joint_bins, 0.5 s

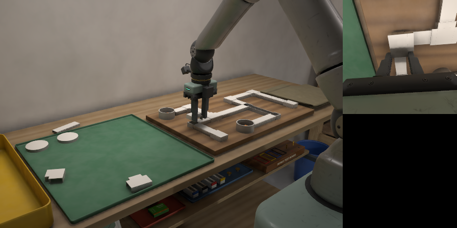R joints 8 35 1 101 0 44 -7, 560 -66 72, 0 0 -100, 0 -100 0, 34. Torso joints 511. Camera -166 642 477, 72 -58 -37, -63 -78 1

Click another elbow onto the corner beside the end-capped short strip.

127 131 127 129 129 125 131 65 128
